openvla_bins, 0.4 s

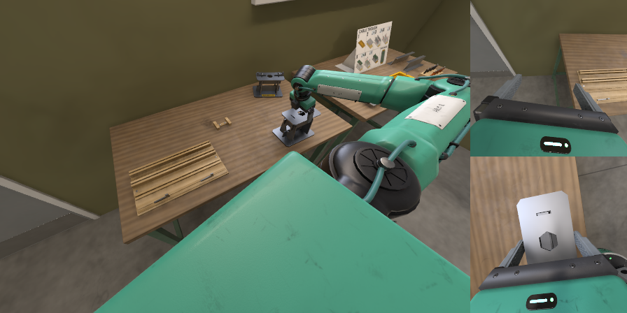R 324 -212 770, 32 39 86, 48 72 -50, 100. L -598 133 311, -26 -22 94, 95 -21 22, 110. Base. Head -41 54. Camera 628, 0 -59 -81

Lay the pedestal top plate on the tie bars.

125 129 128 128 128 128 208 128 128 128 128 128 128 255 128 128 128 128 128
